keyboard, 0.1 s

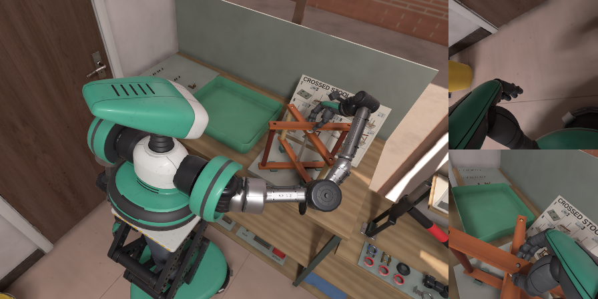R 387 690 757, -36 93 -8, -7 6 100, 24, tips 16 26 124, 24 64 126, 7 64 125, -10 43 56, -22 42 50. L -470 1508 666, 43 88 -19, 89 -45 -6, 96, tips 15 12 123, 21 -106 124, 4 -106 125, -13 -107 122, -28 -104 102. Base. Camera 1829, 4 75 66, 100 -6 0

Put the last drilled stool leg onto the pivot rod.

R> f1 x15
